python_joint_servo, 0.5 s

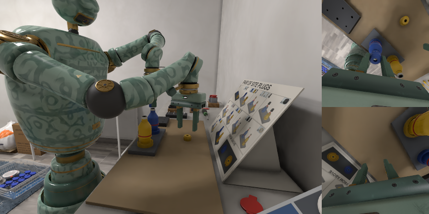R joints 76 10 -57 76 113 -141 -137, 561 -66 111, 0 0 -100, -91 42 0, 47. L joints 129 20 -116 117 131 -77 137, 403 63 162, 0 0 -100, 50 -87 0, 32. Torso joints 272. Camera 572 -614 303, -19 96 -22, 98 19 -1
right.servo_j([1.333, 0.180, -0.995, 1.333, 1.970, -2.454, -2.394])
right.gripper.move(0.047)
left.servo_j([2.246, 0.357, -2.031, 2.034, 2.278, -1.347, 2.398])
left.gripper.move(0.032)
torso.move(0.272)

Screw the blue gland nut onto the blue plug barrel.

right.servo_j([1.333, 0.180, -0.995, 1.333, 1.970, -2.453, -2.392])
left.servo_j([2.228, 0.352, -2.040, 2.033, 2.251, -1.332, 2.402])
left.gripper.move(0.000)
